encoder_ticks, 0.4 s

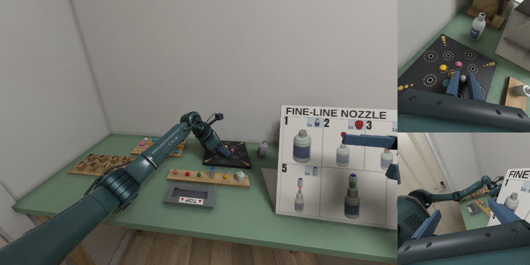R joints 31 37 17 111 -57 90 -25, 388 -229 1062, 12 99 -7, 99 -12 -12, 110. L joints 66 9 -39 56 -110 74 -41, 655 11 851, 26 -65 -71, -93 -37 0, 20. Torso joints 255. Base. Camera 119 18 1212, 87 18 -46, 20 -98 0
2397,2473,2244,3312,1397,3070,1759,110,2796,2150,1601,2683,796,2894,1587,20,255,0,0,2048

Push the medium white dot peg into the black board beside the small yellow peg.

2398,2473,2244,3312,1397,3070,1759,110,2814,2154,1604,2684,803,2908,1597,20,255,0,0,2048
